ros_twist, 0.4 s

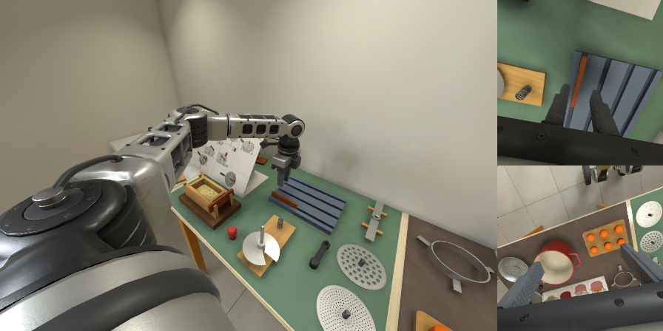R 282 -321 432, 0 0 -100, 0 100 0, 110. L 513 335 116, 0 0 -100, 99 13 0, 30. Base. Head 48 34. Camera 99 66 505, 55 62 -56, 74 -67 0

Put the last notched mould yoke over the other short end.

right_twist: {linear: {x: 0.000, y: 0.000, z: 0.000}, angular: {x: 0.00, y: 0.00, z: 0.00}}
right_gripper: {position: 0.110}
left_twist: {linear: {x: 0.004, y: -0.026, z: -0.074}, angular: {x: 0.00, y: 0.00, z: 0.00}}
left_gripper: {position: 0.030}
cmd_vel: {linear: {x: 0.000, y: 0.000}, angular: {z: 0.000}}
head: {pan: 0.00, tilt: 0.00}
